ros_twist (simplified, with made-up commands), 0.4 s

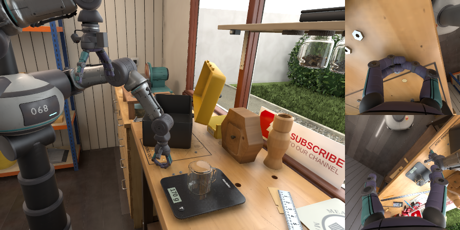R 324 23 357, 0 0 -100, 0 100 0, 83, tips 0 -50 96, 8 49 97, -8 49 97. L 401 220 -2, 0 0 -100, -98 -21 0, 0, tips 0 4 84, 8 -1 84, -8 -1 84. Camera 722 -346 462, -42 83 -37, 89 46 3

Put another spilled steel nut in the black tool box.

right_twist: {linear: {x: 0.000, y: 0.000, z: 0.000}, angular: {x: 0.00, y: 0.00, z: 0.00}}
right_gripper: {position: 0.083}
right_thumb: {thumb_x: 0.000, thumb_y: 0.000, thumb_z: 0.000}
right_index: {index_x: 0.000, index_y: 0.000, index_z: 0.000}
right_middle: {middle_x: 0.000, middle_y: 0.000, middle_z: 0.000}
left_twist: {linear: {x: 0.011, y: 0.006, z: 0.060}, angular: {x: 0.00, y: 0.00, z: 0.00}}
left_gripper: {position: 0.000}
left_thumb: {thumb_x: 0.000, thumb_y: 0.011, thumb_z: 0.002}
left_index: {index_x: 0.000, index_y: -0.013, index_z: 0.001}
left_middle: {middle_x: 0.000, middle_y: -0.011, middle_z: 0.002}
